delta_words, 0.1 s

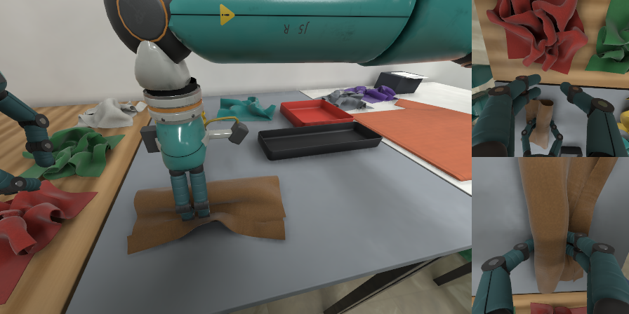R -66 228 185, 0 100 -1, 19 -1 -98, 40, tips 0 -32 146, 12 25 147, -12 26 147. L -263 144 160, 0 100 -1, -21 1 98, 30, tips 0 24 145, 12 -23 147, -12 -23 147. Base. Head -12 38. Camera 248, 0 61 79, 100 0 0

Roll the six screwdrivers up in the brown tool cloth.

R right 1 down 2 tipaway 0 close 15t500505499i500497499m500496499 L right 0 open 1t500500500i500500499m500499500 B500500500
